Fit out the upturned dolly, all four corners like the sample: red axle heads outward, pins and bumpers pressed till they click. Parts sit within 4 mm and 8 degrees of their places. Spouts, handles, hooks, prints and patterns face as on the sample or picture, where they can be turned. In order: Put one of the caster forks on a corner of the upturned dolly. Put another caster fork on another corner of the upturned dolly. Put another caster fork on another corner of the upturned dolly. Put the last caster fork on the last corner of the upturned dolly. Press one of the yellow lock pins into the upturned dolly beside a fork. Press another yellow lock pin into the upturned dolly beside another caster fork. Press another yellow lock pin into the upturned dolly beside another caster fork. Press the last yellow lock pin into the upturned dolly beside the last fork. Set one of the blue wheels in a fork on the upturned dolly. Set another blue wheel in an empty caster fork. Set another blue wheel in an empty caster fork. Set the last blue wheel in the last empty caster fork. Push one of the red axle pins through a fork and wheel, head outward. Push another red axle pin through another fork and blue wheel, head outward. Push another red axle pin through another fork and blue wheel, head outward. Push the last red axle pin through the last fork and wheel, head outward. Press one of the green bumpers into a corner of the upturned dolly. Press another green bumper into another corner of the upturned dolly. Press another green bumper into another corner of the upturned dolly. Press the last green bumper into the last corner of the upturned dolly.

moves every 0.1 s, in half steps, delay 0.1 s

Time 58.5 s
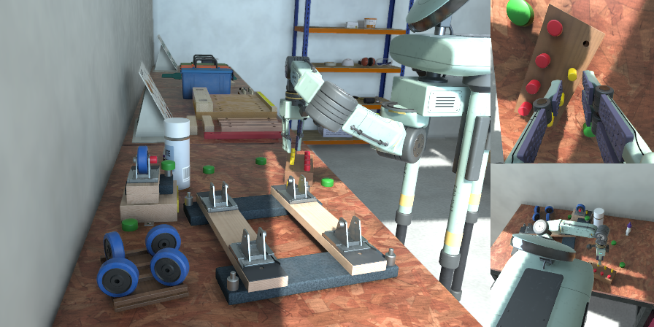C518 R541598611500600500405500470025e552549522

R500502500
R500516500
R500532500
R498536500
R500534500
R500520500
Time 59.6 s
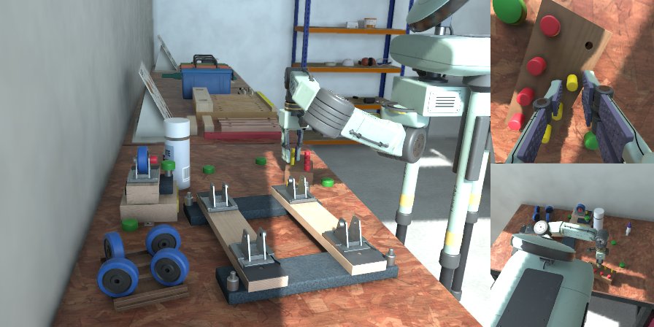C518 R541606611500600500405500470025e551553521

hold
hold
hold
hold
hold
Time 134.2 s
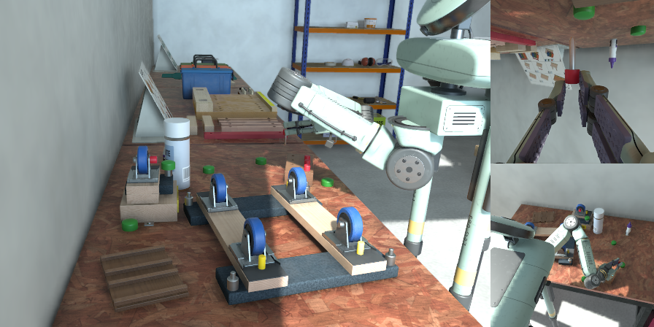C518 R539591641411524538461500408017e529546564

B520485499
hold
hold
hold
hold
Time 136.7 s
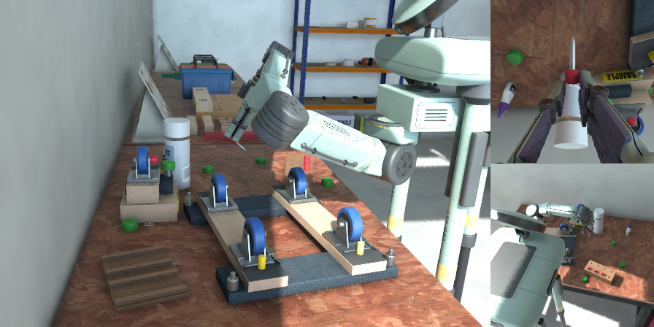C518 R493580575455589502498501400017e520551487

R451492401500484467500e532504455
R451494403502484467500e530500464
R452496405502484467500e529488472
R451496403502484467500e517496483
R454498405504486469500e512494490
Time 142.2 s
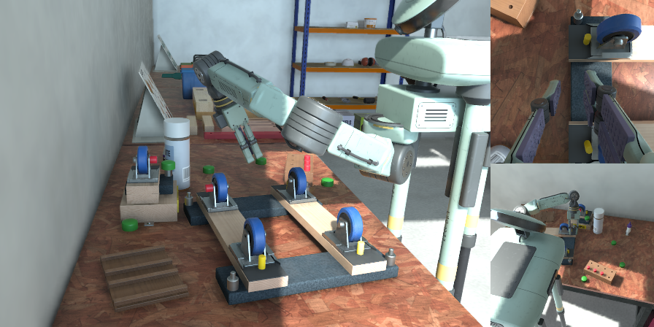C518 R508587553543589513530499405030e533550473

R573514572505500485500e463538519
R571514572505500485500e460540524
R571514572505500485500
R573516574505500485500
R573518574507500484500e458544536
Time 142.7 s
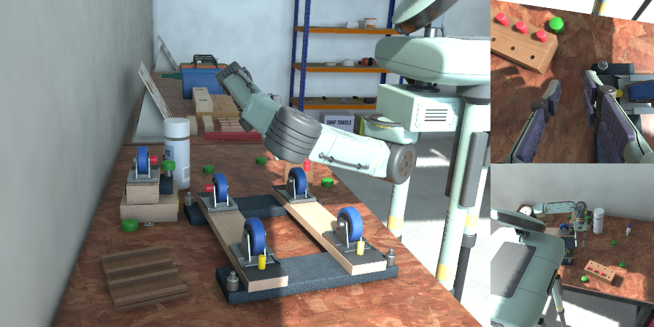C518 R530591575556581517529499404030e523557481

R570520570507498484500e457552541
R567522567505498485500
R562524562506500487500
R545526546504500491500
R528524527503498493500
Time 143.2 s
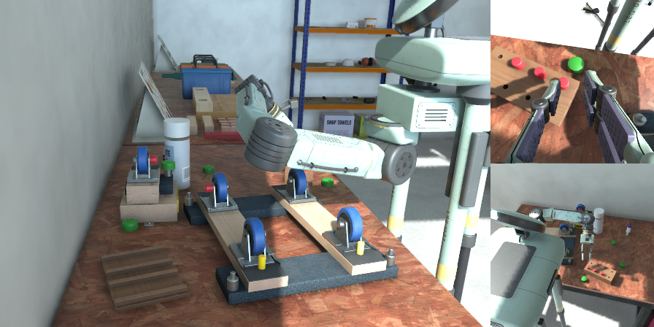C518 R547596591566573520529500404030e514565490

R512514512
R503506504
hold
hold
R500514502
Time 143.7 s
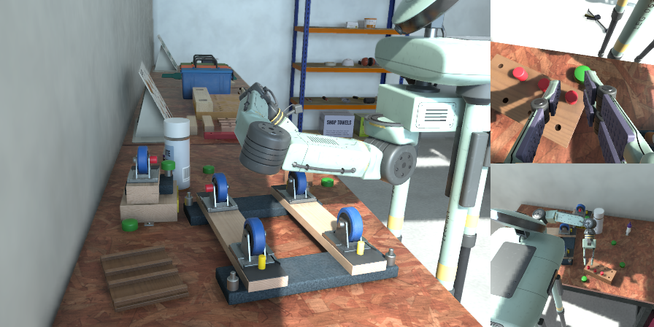C518 R550600595568571521530500405030e513567492

R500528502
R500532500
R500530500
R500518500
hold
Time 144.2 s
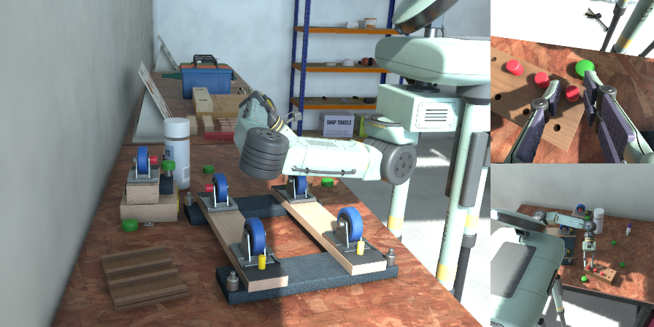C518 R550606595568570521530500405030e512570492

hold
R500500500500500502470
Re502492500
R498500500500500500500
hold
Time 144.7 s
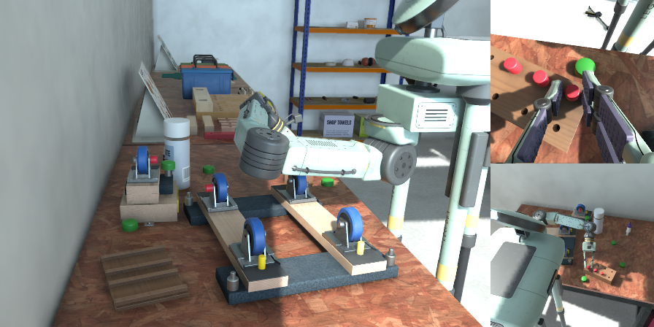C518 R550607595567571521530500405021e512570492

hold
hold
hold
hold
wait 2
R500486500
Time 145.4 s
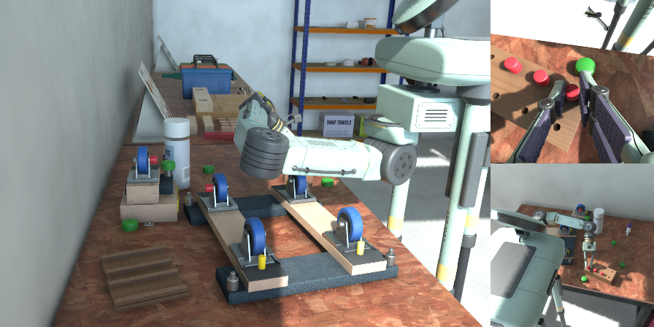C518 R550607595567571521530500405018e512570492

R500470500
R502458500
R502452500
R500448500
R500448500e498490511
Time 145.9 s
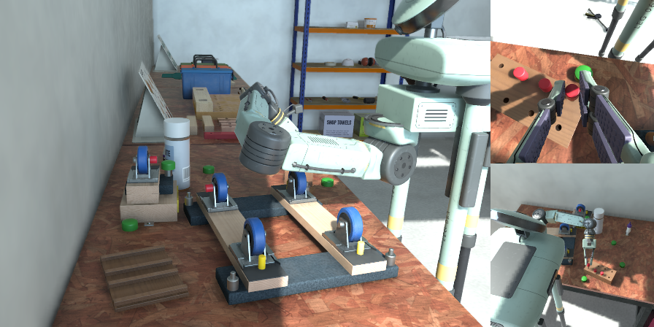C518 R550598595567571521530500405018e513566493

R500458500e492510512
R500470500e494510509
R500484500
R500496500
hold
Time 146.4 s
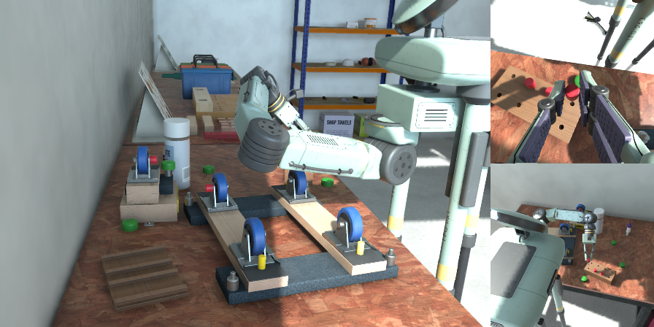C518 R550588595567571521530500405018e512566494

hold
B499500500
B494500500
B485500500
B473500500
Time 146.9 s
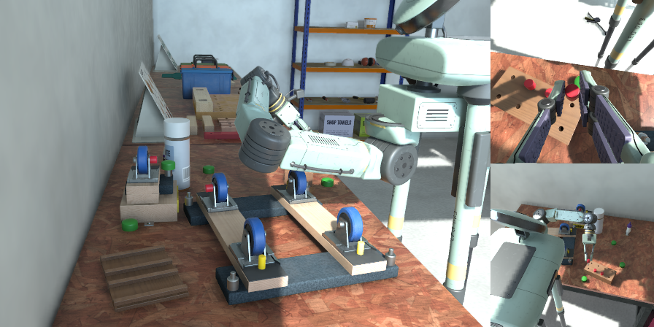C518 R553588596568571521530500405018e515566495

B462500500
B454500500
B447500500
B442500500
B436500499
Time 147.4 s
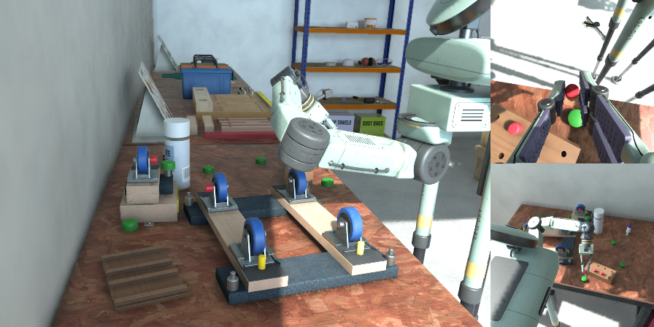C518 R575588599567571521530500405018e534566497

B434500499
B435500500
B436500500
B439500500
B445500500
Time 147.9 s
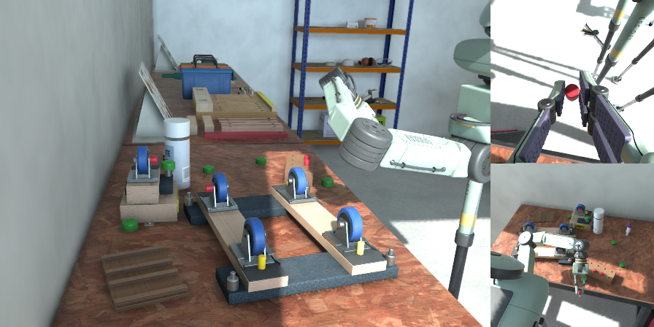C518 R611588604567571521530500405018e569566502

B451500500
B460500500
B469500500
B479500500
B490500500
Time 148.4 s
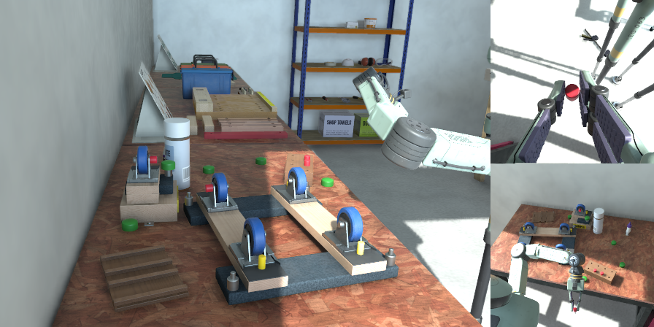C518 R634588607567571521530500405018e594566506

hold
hold
hold
hold
R493492483497500507500
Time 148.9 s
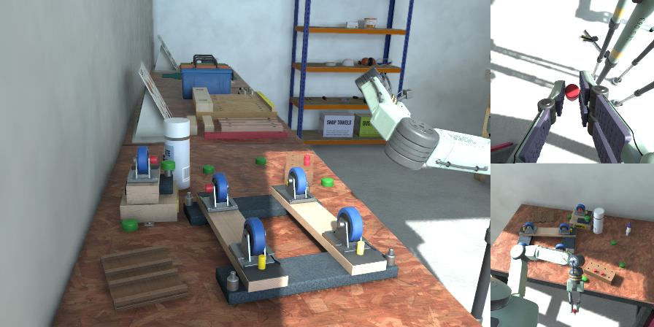C518 R635588607567571521530500405018e596566506

R482486461496500513500
R471486434494500522500
R464490417491500528500
R458492406488500533500
R460496406488502533500e556470439
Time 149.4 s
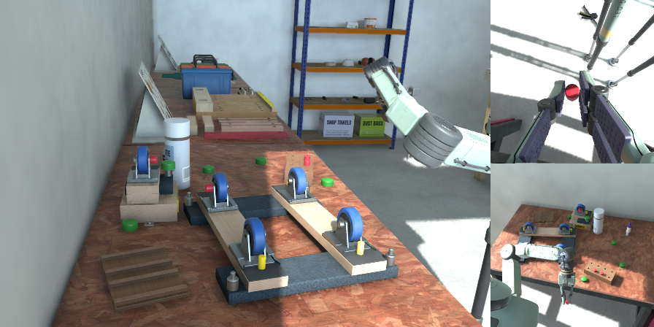C518 R628585591553583518530501405018e603561496

R458498404488502535500e560478438
R457500402488500535500
R457500402488500533500
R455500403488500535500e574486441
R456500405488500535500e591472442
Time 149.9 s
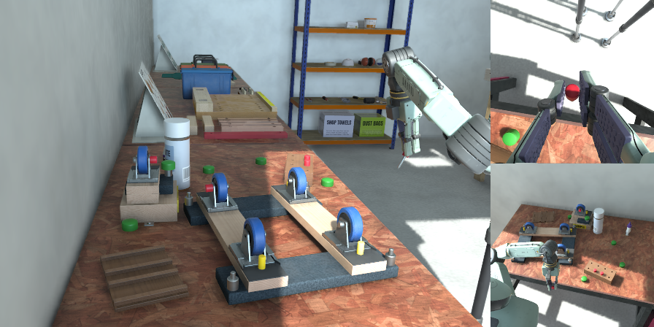C518 R617585564524597509530501405018e620558479

R457500402486500533500e604468446
R457502402486500535500e613472450
R458500404488500535500e610484457
R458500404488502533500e611490463
R458500404488502533500e600510467
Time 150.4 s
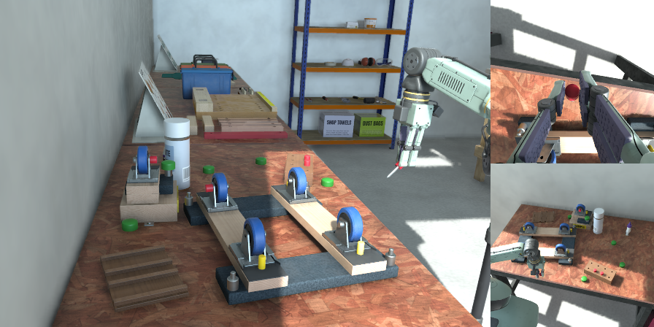C518 R605585538492600498530501405018e648552464

R455502403488500535500e598520471
R455502403490500534500e600524477
R457502402488500535500e588540479
R458502404488500535500e572560480
R456504405490500534500e566570484
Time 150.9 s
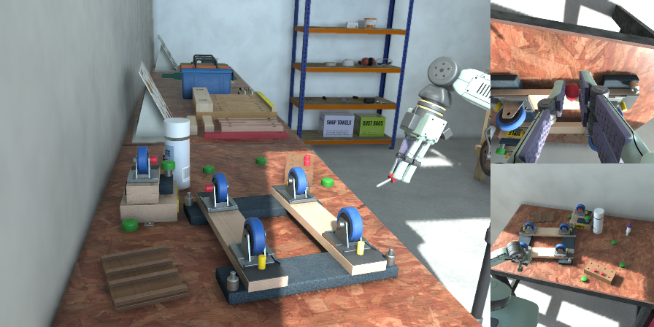C518 R593585511461591488530500405018e674558457

R455504403489500537500e561574491
R458508406488500535500e556580494
R459516410490500532500e557582498
R469540435493500526500
R483562465495498515500
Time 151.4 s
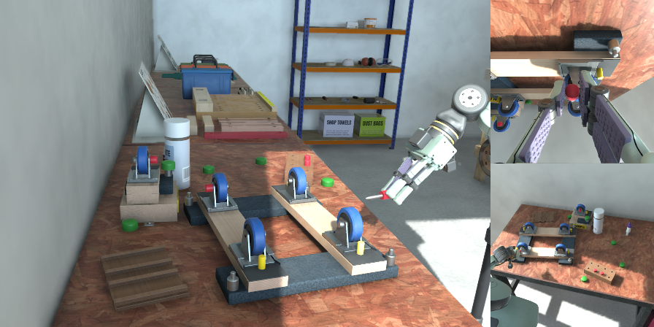C518 R582589485436574480530500405018e691579455

R491562485
R496546499500500502500
R500524502
R500508502
hold
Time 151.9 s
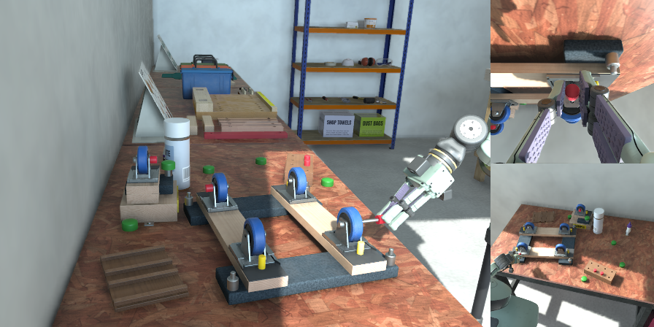C518 R581600482432570478530500405018e696592456

hold
hold
hold
R498500500
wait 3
R491500498
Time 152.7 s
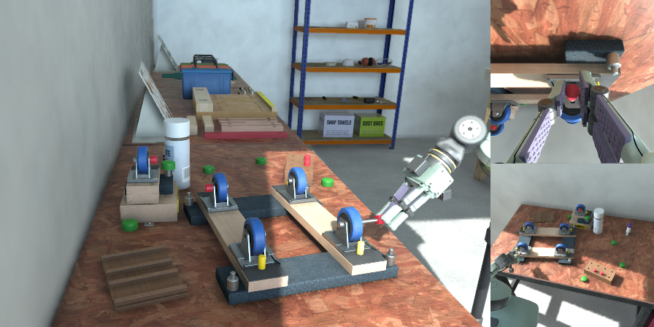C518 R580601482432571479530500405018e695592456

R483500495
R480500493500498500500
R483500495
R483500495e487490498
R480500492
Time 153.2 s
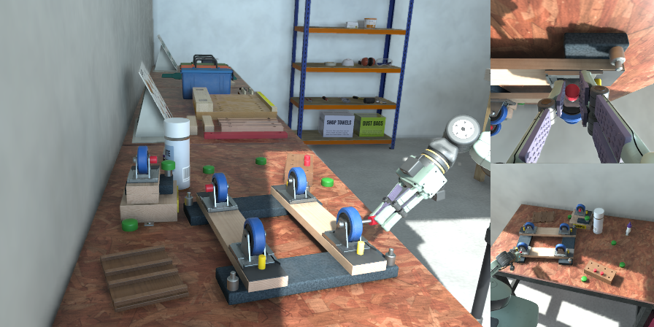C518 R576601481433571478531500405018e692591455

R474500491
R472500493
R477500494
R480500493
R482502493
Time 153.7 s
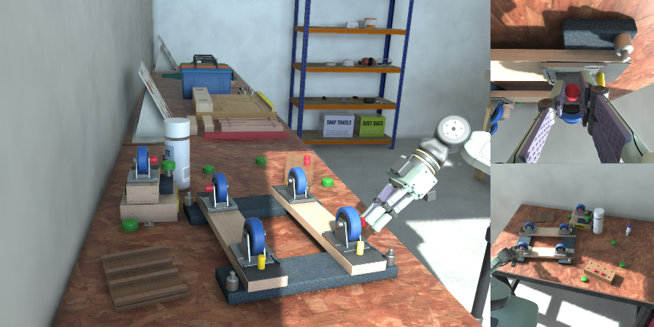C518 R570600479433571478531500405018e687590454

R483502495
hold
hold
hold
R498500498
R502500500500502502510
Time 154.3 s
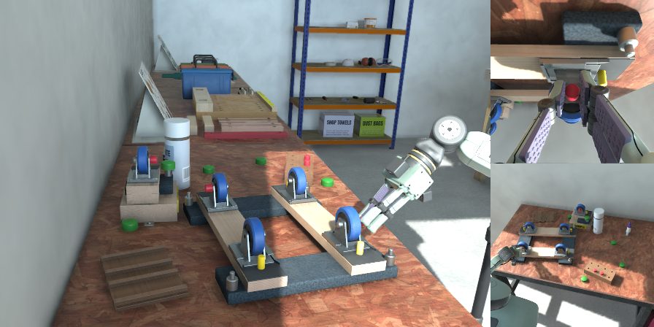C518 R568600478433571478531500405018e685590454

hold
R502500500500500500500
hold
hold
R500498500
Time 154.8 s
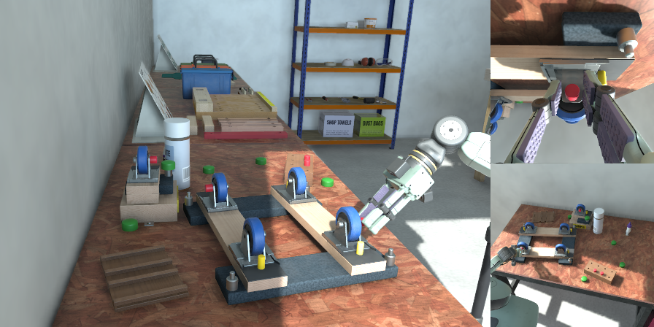C518 R569600478433571479531500405028e685590454

hold
hold
hold
R513484504
R524462510e512474500
R522432510e504452497
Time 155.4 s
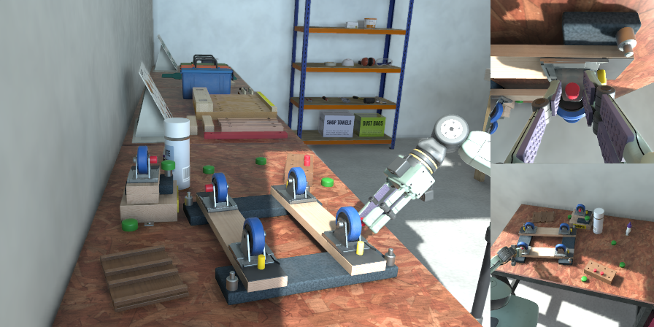C518 R570598479433571478531501405028e687588454

R513412514499500496503e487432498
R498436543505496485500e445418500
R487472580509494474500e410410507
R480494599510492468500e391414514
R482504599512492465500e389426525
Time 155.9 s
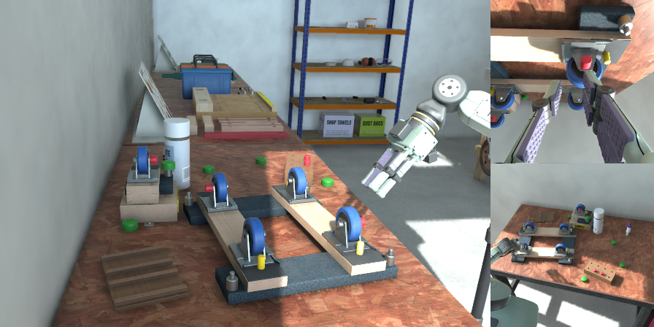C518 R572583489441578480533500406028e676570454

R484508601514492465500e390438533
R484510601514492467500e394450540
R483512603514492467500e395462546
R482512601516492466500e398472552
R482512601516494468500e402482555
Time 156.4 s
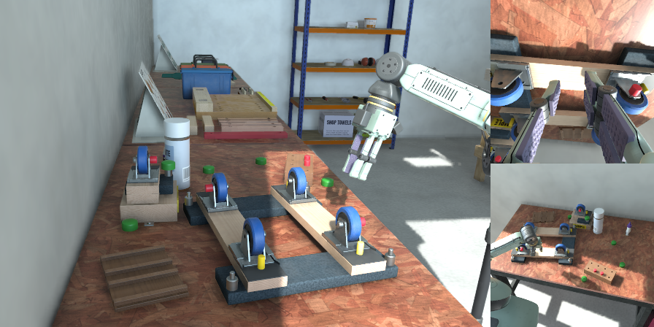C518 R567585517471595487541500409031e646554464

R485512603516494468500e407490558
R484512601516492468500e412500561
R484512599516492468500e416508563
R482514601518492468500e421514566
R483514603519492470500e425518569
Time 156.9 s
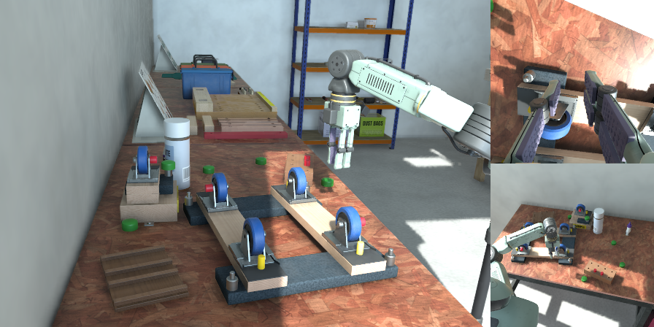C518 R562588545503600501547500412031e620552481

R483514603519492470500e430526570
R484514601519494470500e436530571
R484514601521494470500e442534572
R482514601521492472500e448538571
R483516603521490472500e451542574
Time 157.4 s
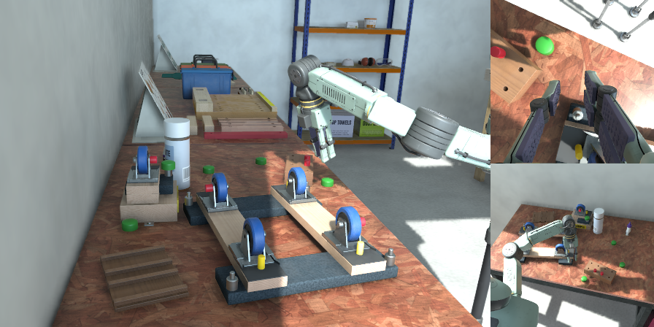C518 R558592573531593519553500415031e601559501

R484518601521492472500e456542578
R484520599521492472500e462542578
R484520588520492476500
R489522569515494481500
R492520544510496488500
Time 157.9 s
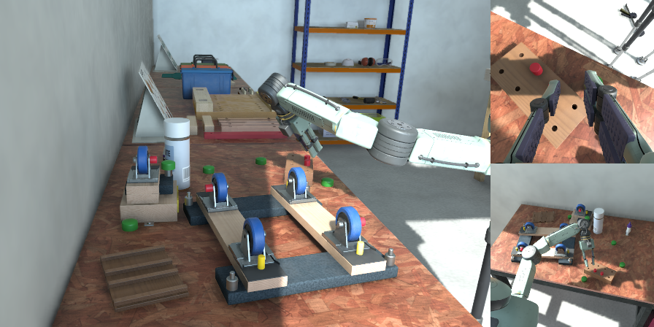C518 R553597601553576539559500419031e590571523

R496512521
R499504504
hold
hold
R500514498
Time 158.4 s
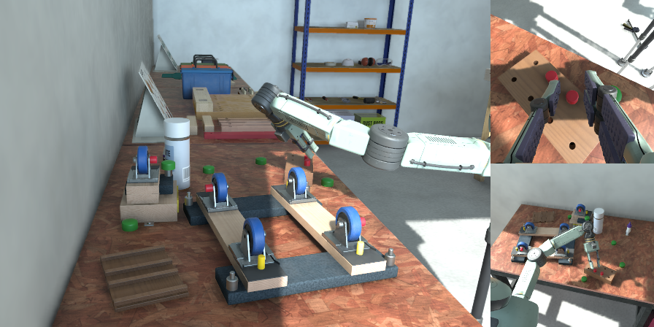C518 R552600607556571543561500420031e588574527

R500528498
R500532500
R500528500
R500518500
hold
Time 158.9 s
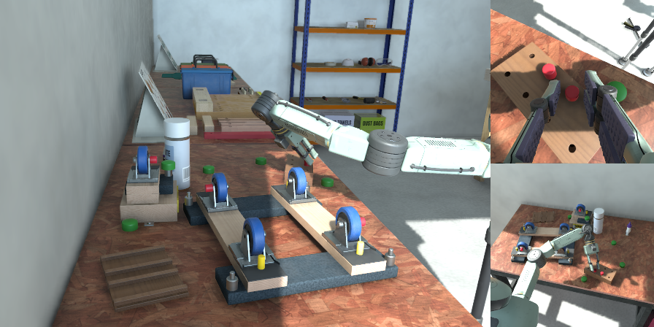C518 R552606606556571543561500420031e588578526

hold
R500498500500500500469
hold
hold
hold
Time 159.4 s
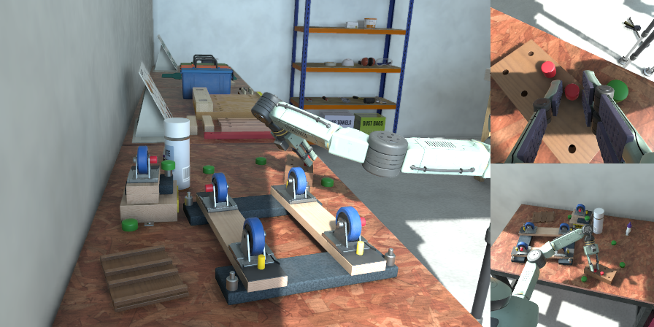C518 R552606606556571543561500420022e588578526

hold
hold
hold
hold
R500482500e500484502
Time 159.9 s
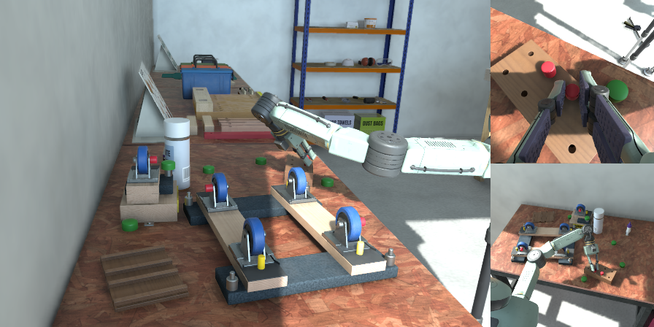C518 R552606606556571543561500420018e588578526

R500460500e503474504
R502446500e501470508
R502438498e502468510
R500430490497502505500e504456509
R503428481492504512500
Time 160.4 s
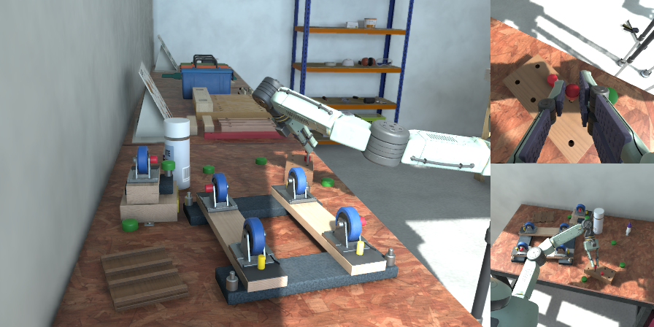C518 R552594606556571542561500420018e589572527

R506450468485504519500
R506470458480506526500
R506484454481508528500
R506490454481508528500
R506492454481508528500e524458465
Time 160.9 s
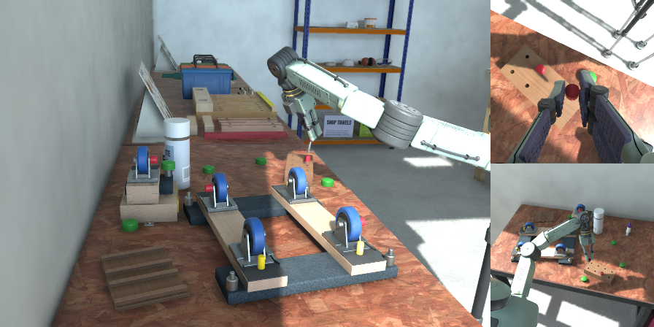C518 R554583596540587528556501417018e592559523

R506494454481508528500e528458462
R506496454481508528500e528464462
R505496452481508530500e529466460
R503498453483506530500e533468457
R504498455483506530500
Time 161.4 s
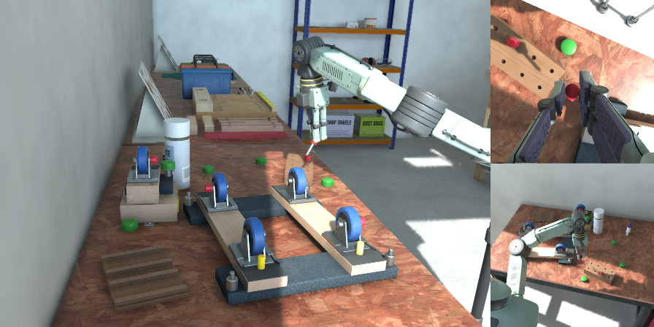C518 R555582583515599509550500413018e600549512

R506498454483508530500
R508498454483508530500
R506500454484508532500e531492458
R506500454484508532500e526506454
R504500457485506529500e528504456
